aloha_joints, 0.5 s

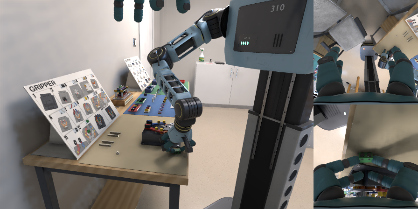R joints 57 25 -102 97 -123 95 -84, 329 -140 4, -10 -40 -91, 97 -25 0, 19, tips 19 -17 108, 19 18 109, -19 12 106, -19 -12 106. L joints 113 10 -92 49 -74 106 -49, 563 88 447, 0 0 -100, 0 -100 0, 112, tips 19 66 131, 19 -66 131, -19 -66 131, -19 66 131. Torso joints 785. Base. Camera 695 350 401, -47 -82 -33, -87 50 0
[1.972, 0.178, -1.603, 0.858, -1.291, 1.856, -0.855, 1.00, 0.019, 0.066, 0.131, 0.019, -0.066, 0.131, -0.019, -0.066, 0.131, -0.019, 0.066, 0.131, 0.988, 0.437, -1.777, 1.696, -2.149, 1.650, -1.467, 0.17, 0.019, -0.017, 0.108, 0.019, 0.018, 0.109, -0.019, 0.012, 0.106, -0.019, -0.012, 0.106, 0.785, 0.000, 0.000, 0.000]

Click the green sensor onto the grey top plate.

[1.972, 0.178, -1.603, 0.860, -1.291, 1.856, -0.855, 1.00, 0.019, 0.066, 0.131, 0.019, -0.066, 0.131, -0.019, -0.066, 0.131, -0.019, 0.066, 0.131, 1.014, 0.459, -1.758, 1.754, -2.124, 1.689, -1.450, 0.04, 0.019, -0.015, 0.106, 0.019, 0.012, 0.106, -0.019, 0.010, 0.106, -0.019, -0.011, 0.106, 0.785, 0.000, 0.000, 0.000]
